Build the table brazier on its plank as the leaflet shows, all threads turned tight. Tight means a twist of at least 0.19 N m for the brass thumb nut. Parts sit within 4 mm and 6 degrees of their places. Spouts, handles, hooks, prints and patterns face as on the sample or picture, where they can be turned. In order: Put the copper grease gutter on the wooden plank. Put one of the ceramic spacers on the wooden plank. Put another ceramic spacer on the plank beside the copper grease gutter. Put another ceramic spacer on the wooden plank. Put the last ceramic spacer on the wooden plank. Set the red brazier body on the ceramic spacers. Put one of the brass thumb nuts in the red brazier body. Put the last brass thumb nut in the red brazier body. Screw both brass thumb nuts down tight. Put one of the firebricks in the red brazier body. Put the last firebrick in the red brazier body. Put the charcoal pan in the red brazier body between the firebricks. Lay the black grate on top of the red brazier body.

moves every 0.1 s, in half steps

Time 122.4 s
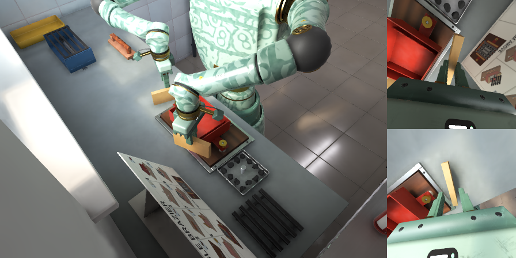C552 R463684453501600501466500594036e408624500 L489674373500600500455500411016e555588367

L513470513501464498500
L514472514501464498500
L516474515500464500500e513480503
L519476518500464500500e518488499
L521480519500464500500
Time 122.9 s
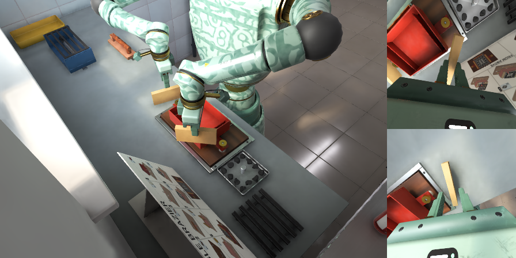C552 R463684453501600501466500594036e408624500 L493667377500600500487500401016e559582367

L519484521500462500500
L520486523500464500500
L521490525500464500500e514490501
L521494525500464500500e514498498
L520500523500464500500
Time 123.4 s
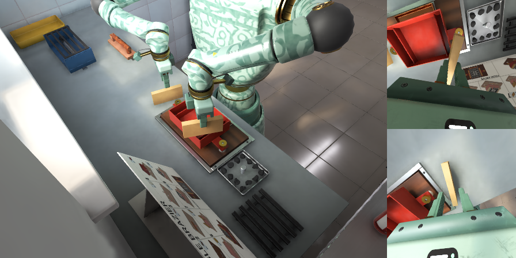C552 R463684453501600500466500594036e408624500 L499665383500600500522500402016e562578368

L519502525500464500500
L519504528501464498500e504496501
L519504525501464498500e508506496
L518506522500464500500e507502498
L515506520500468500500
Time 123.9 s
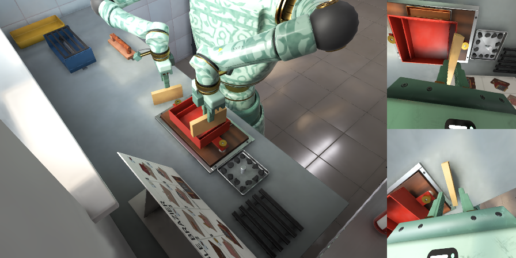C552 R463684453501600500466500594036e408624500 L504666389500600500553500415016e564577368

L512504517500478500500
L508502509500486500500e505506497
L505500504500492500500
hold
hold
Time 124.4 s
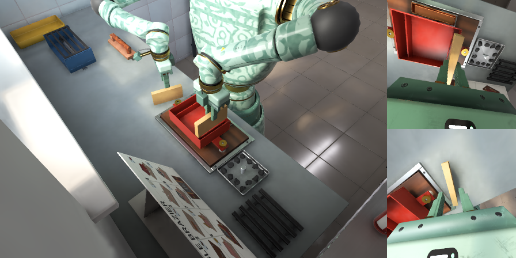C552 R463684453501600501466500594036e408624500 L506668391500600500564500423016e564577368

hold
L505506507500502500500
L510516510500504500500
L510516510
L505512507500502500500
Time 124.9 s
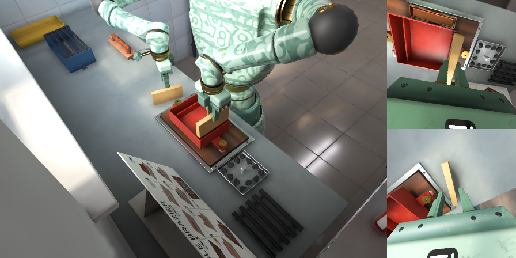C552 R463684453501600501466500594036e408624500 L507670393500600500562500422016e564578367

L502508504
L500508503
L500508500
L500508500
hold
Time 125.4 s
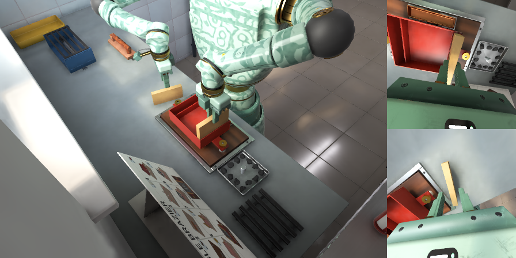C552 R463684453501600500466500594036e408624500 L507673393500600500562500421016e563580367

L502498501
hold
hold
R500514500 L503506500
R500530500497498500500 L505514497e507526491
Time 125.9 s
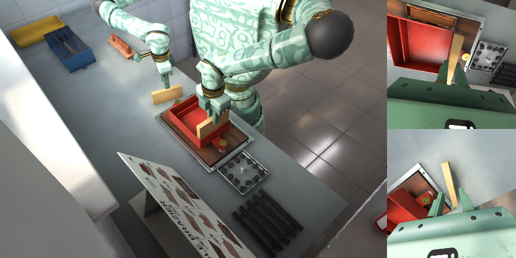C552 R463686453501600500466500594036e408624500 L507675393500600500562500421016e563581367

R500538500 L504518498e507534488
R500538500 L501520498e503526490
R502534501 L500524500
R500526503500500500465 L502530501500500500500
R500512500 L500526500
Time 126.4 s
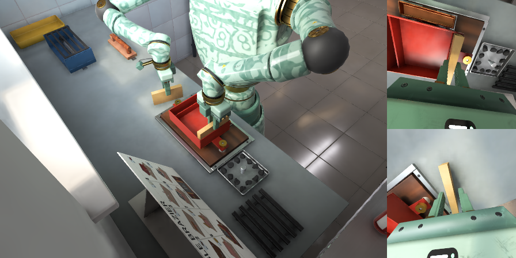C552 R463695453501600499466501594018e409631501 L507682393500600501562501421016e563588364

L502520501500500500511
L502510501
hold
hold
R500498500 L502496501
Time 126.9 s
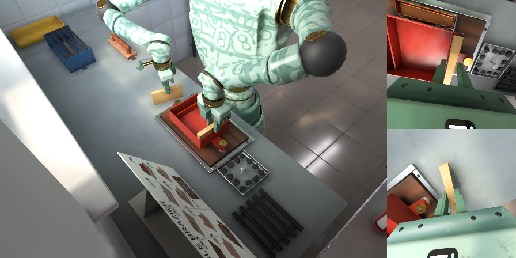C552 R463695453501600500466501594016e410631501 L507684393500600501562501422027e562590364

R500480500 L500480500
R502458497 L502462497499502502500
R506438482500498500500 L521458476500510500500
R511426463500494500500 L543466450500520500509
R521420445500490500500 L556490429500524500500e596528489
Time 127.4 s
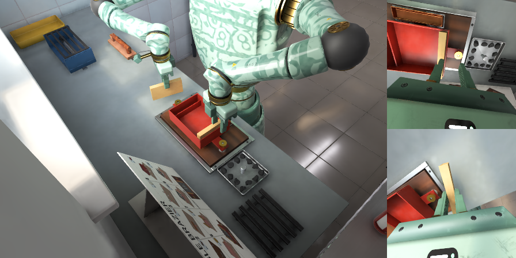C552 R464682448501600500463501593016e409624496 L513676385499600500554501416036e571586364

R531420435500486500500 L561514420500524500500e594550491
R542428431500480500500 L561534420498520499500
R549440429500476500500 L554548425498514499500
R554456428499474502500e546478419 L548552433498510499500e552552503
R554476435497474500500 L542554444500506500500e537550504
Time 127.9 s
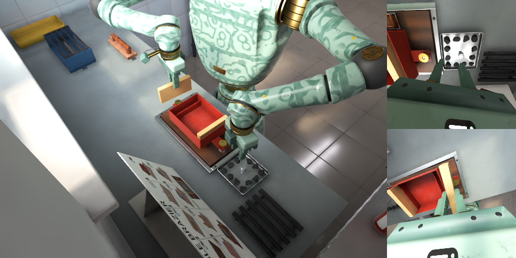C552 R477666429500600500444500583016e417612474 L527687365500600501541501409036e592600363

R541492451498478499500 L533544462e525532504
R524502470498486499500 L519528479
R510504487498492499500 L507512491
L503502500
hold
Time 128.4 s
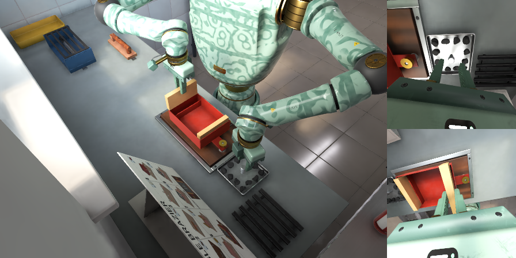C552 R481667423501600499437501577016e422614466 L531692361500600501540501409036e596604364

hold
R508508506502502501500
R515516510
R515518510500502500500
R511514506
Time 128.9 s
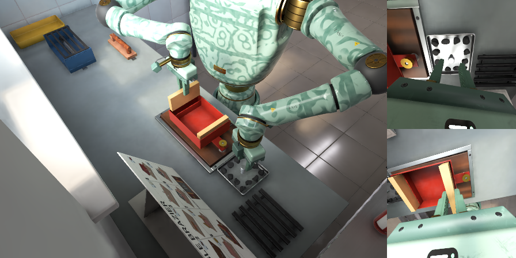C552 R484670424501600500438500578016e423615465 L531692361500600501540501409036e596604364

R505510504
R502508501
R500508500
R499508502
hold
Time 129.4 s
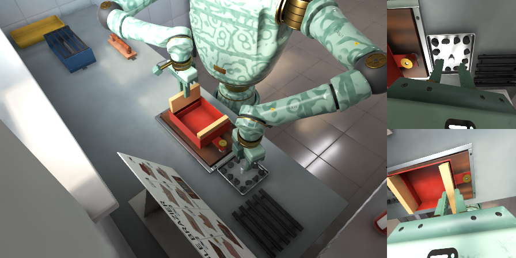C552 R484673425501600500438500578016e424618465 L531692361500600501540501409036e596604364

hold
hold
R500506503 L500514500
R498516503 L499530502
R498520503 L499538502
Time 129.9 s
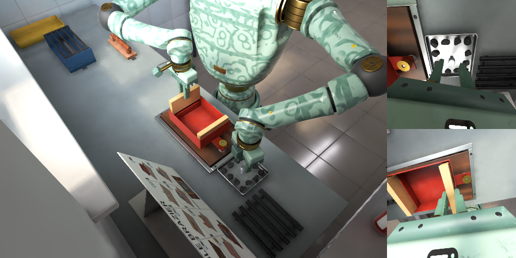C552 R484676425501600500438501578016e424619466 L531697361500600501540501409036e595606363

R499520502 L500536500
R502524501 L500532500
R503528500 L502524501498500499464
R502526501 L500512503
R502520501499500502511e505522504
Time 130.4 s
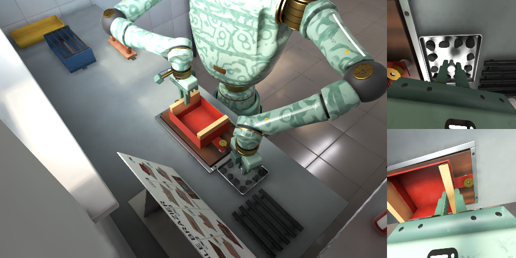C552 R484683425501600500438501578016e424625467 L530703361500600500540500409017e592610363

R502510501
R500502500500500500500
L500500500
R500496500 L500498500
R502480501 L500482500
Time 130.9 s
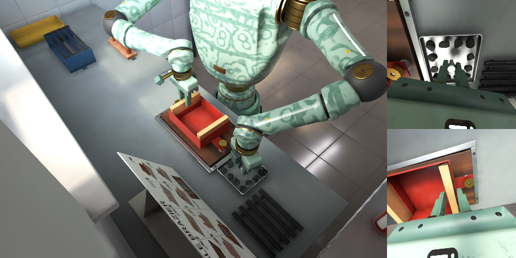C552 R484683425500600500438500578027e425626467 L531703361500600500541500409017e592609363

R498464503 L500460500
R470460515 L498436512
R442466528500502500500 L495418522
R422476537e450486570 L490410535
R411482542e450492583 L482410545
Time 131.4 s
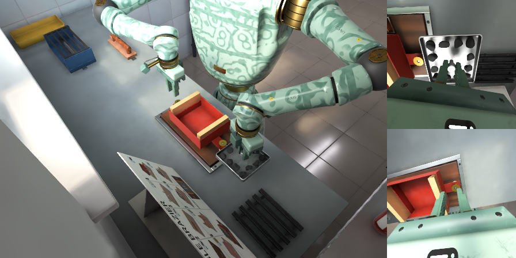C552 R471675431501600499438501579027e417620476 L529684366500600500541500409017e596602364

R408486545e454494591 L474418556
R407490546 L463426565
R407494546 L453438572
R409496548 L445452576
R416498545 L439466580502502501500
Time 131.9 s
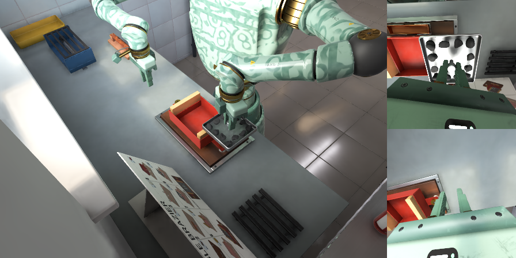C552 R446673443501600499438501579027e407618502 L518668385501600500541500409017e585590363

R424500542 L435480579
R444502529502498501500 L433492577
R465502518 L432502576
R484502508 L434512567
R495500503 L438518558
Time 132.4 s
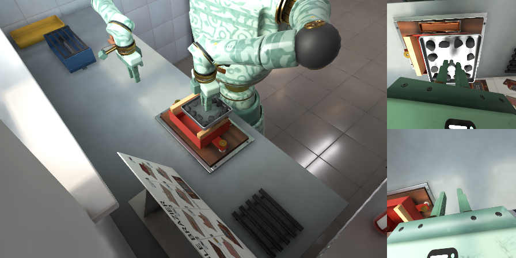C552 R435673448501600500437501578027e405617514 L500669404501600500540500408017e558586366

L455520541
L471516523
R503498500 L487508510
hold
hold
hold
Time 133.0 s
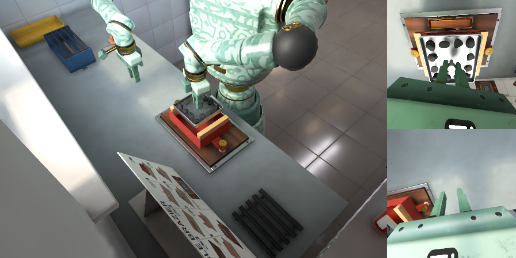C552 R435673448500600500437500578027e405617514 L495672409500600501540500408017e549588369

L502516501
L502534501
L502538501
L500534500499502502500
L500536500
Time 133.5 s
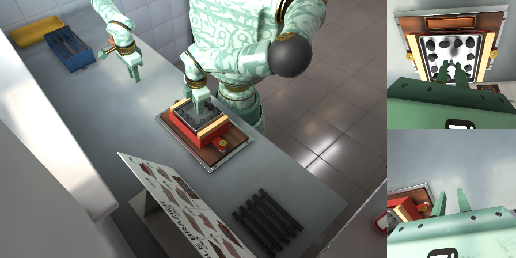C552 R435673448500600500437500578027e405617514 L495680409500600500539500408017e547594368

L502540501500500500500
L502540501
L502536501
L502528501
L502520501
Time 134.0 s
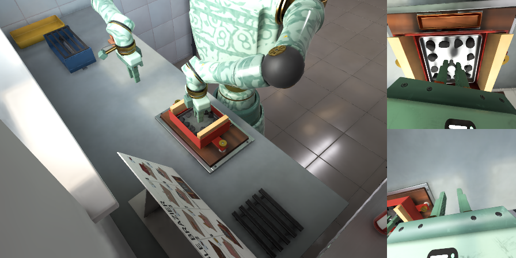C552 R435673448500600500437500578027e405617514 L495690409500600500539500408017e545602368

hold
hold
L500500500500500500511
hold
L502496501
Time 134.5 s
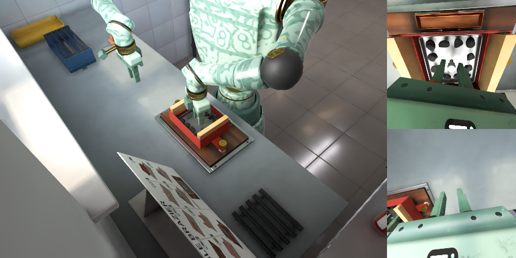C552 R435673448500600500437500578027e405617514 L495692409500600500539500408028e545603368

L502478501
L501458498
L501442496500502500500
L507436488500508500500
L520438465500520500500
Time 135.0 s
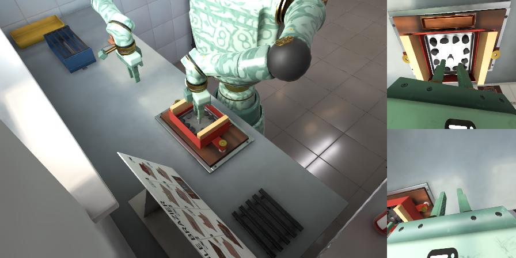C552 R435673448500600500437501578027e405617514 L495680407500600500537500407028e548594368

L534446438500530500540
L546464419500536500540
L554484410500538500532
L555498405498536499500
L555504405498536499500
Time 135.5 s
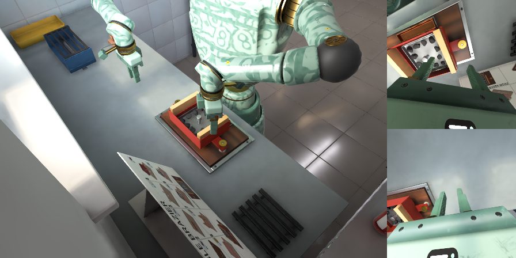C552 R435673448500600500437501578027e405617515 L507672386499600501506501400078e572594362

L556512407498538499500
L556518407498538499500
L555522405498538499500
L553524407498538499500
L552528409498536499500
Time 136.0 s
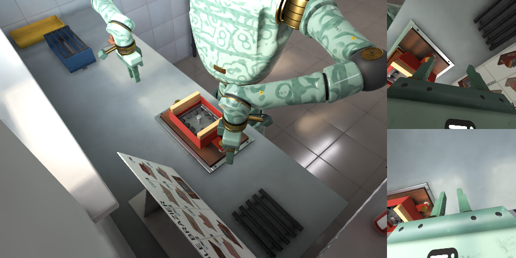C552 R435673448500600500437501578027e405617515 L521677361499600501471501404078e591601363

L551530410498536499500
L551534410500538500500
L551536410499538502500
L548540410497538500500e510520503
L547542412497538500500e496520499
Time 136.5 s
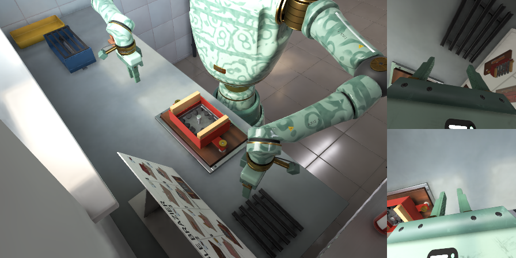C552 R435673448500600500437501578027e405617514 L535686336499600501441500420078e598608364

L545544418498536499500
L540542430498532499500
L531534448499524502500
L519522467499516502500
L507510485
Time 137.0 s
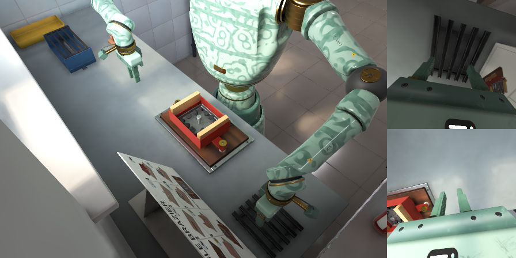C552 R435673448500600500437500578027e405617514 L544696320500600501422500437078e595614364

L500502497
hold
hold
L498512499
L497526498
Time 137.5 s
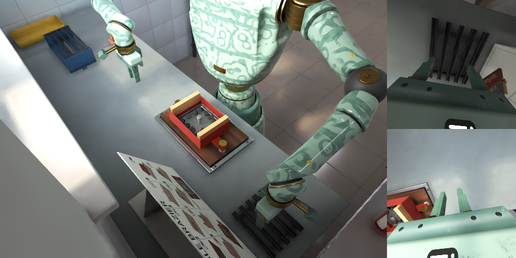C552 R435673448500600500437500578027e405617514 L544698319500600500422500438078e595615364

L497532498
L497530498
L498524499
L499518502
L500514500
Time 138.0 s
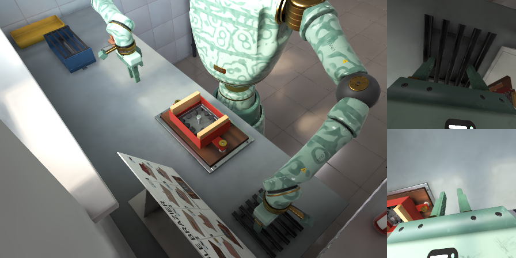C552 R435673448500600500437500578027e405617514 L543705319500600501422500438078e591619364

L500512500
L500508500
hold
hold
L502498501500500500460
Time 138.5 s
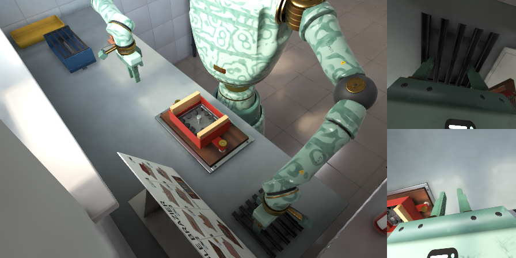C552 R435673448500600500437500578027e405617514 L543707318500600500422500438078e591620364

L502498501500500500460
L502498501500500500460
L500498500500500500490
L500496500500500500490
L500478500500500500490
L499456504500502500500
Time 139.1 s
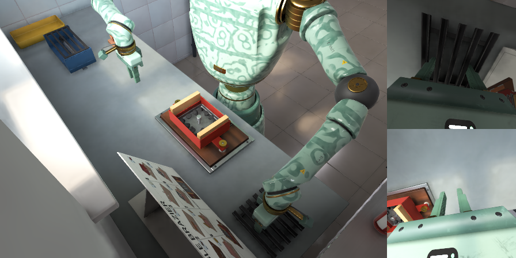C552 R435673448500600500437500578027e405617514 L543705318500600501422500438072e591620364

L495440522499514502500
L491432544499524502500e540462504
L483434560500532500500e535462505
L475440570501538498500e526470506
L470446573500538500500e519476505
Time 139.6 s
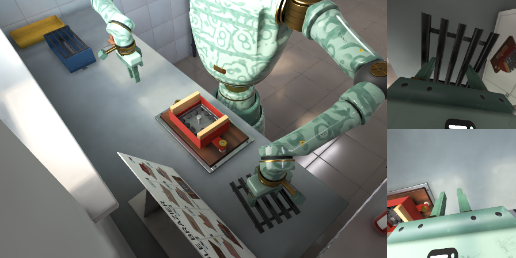C552 R435673448500600500437500578027e405617514 L539689332500600500408500461072e600611365

L468450576502538501500e515480504
L463454578502538501500e504486501
L461456579500538500500e494484498
L458460579500538500500e488484496
L458462579502540501500e479486494
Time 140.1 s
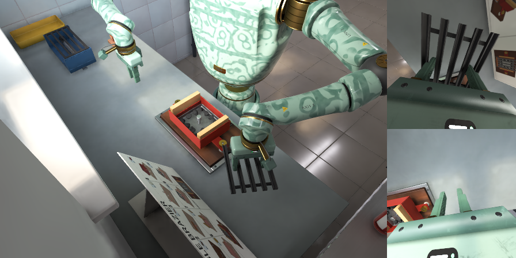C552 R435673448500600500437500578027e405617514 L530679353500600500400500495072e600607365

L457466580502540501500e471488492
L454470581500538500500e465486490
L453474582500538500500e450488489
L451476581502538501500e449490490
L449480580502538501500e441490491
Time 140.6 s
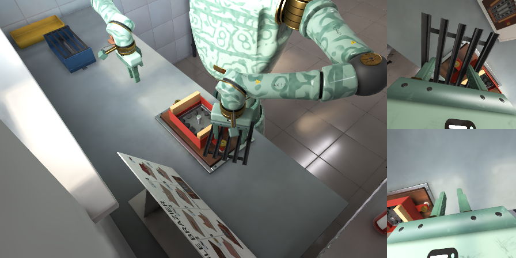C552 R435673448500600500437500578027e405617514 L517673374499600500405499530072e590604362

L449486580500538500500e432492492
L449490580500538500500e428496494
L448494581502538501500e422498499
L448498579502538501500e418500504
L449502577500536500500
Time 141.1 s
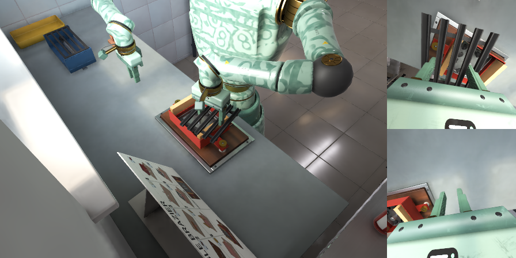C552 R435673448500600500437500578027e405617514 L504672395500600500422500562072e569603362

L450508573500534500500
L453514565502534501500
L467514548502526501500
L482512529499516502500
L492504514
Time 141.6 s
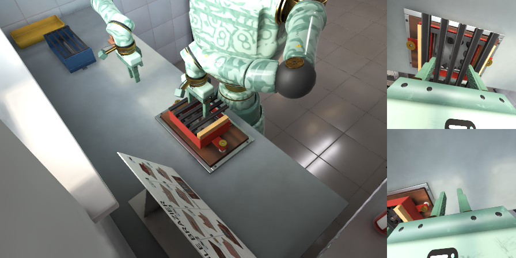C552 R435673448500600500437500578027e405617514 L495676408500600500438500579072e552607365

hold
hold
hold
L502508501
L503522502
L503530502
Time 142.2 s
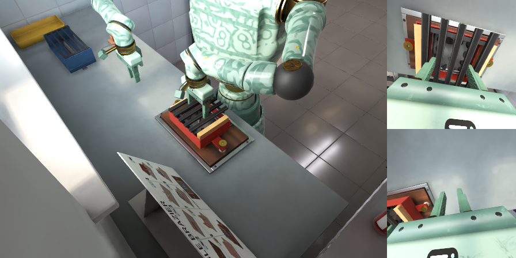C552 R435673448500600500437500578027e405617514 L495679409500600500438500578072e551609365

L502528501
L500522503
L500516503
L500506500
hold
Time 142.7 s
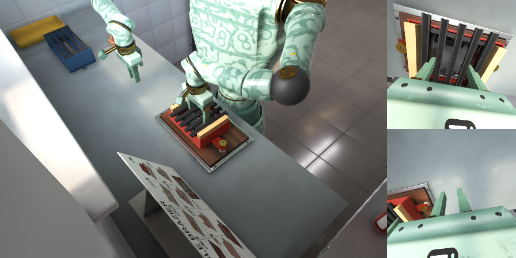C552 R435673448500600500437500578027e405617514 L495685409500600500438500578072e551613366

L502498501502500501500
L502498501
hold
L502502501502500501510
L502502501502500501507
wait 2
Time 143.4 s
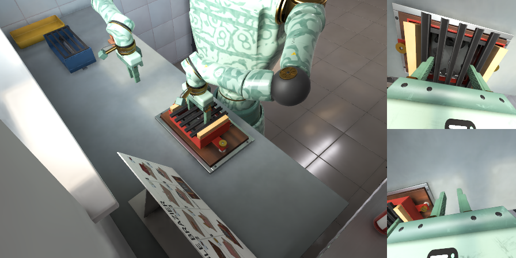C552 R435673448500600500437500578027e405617514 L495686409500600500438500578082e551614366

L500496500
L500480500
L503462500
L520452491
L540454478
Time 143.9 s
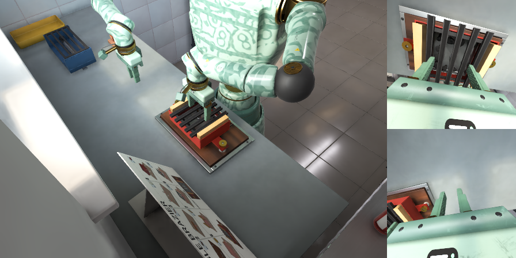C552 R435673448500600500437501578027e405617514 L496679408500600501438499578079e554609365

L564464461
L581474449500498500531
L588480447
L589482446
L589482446
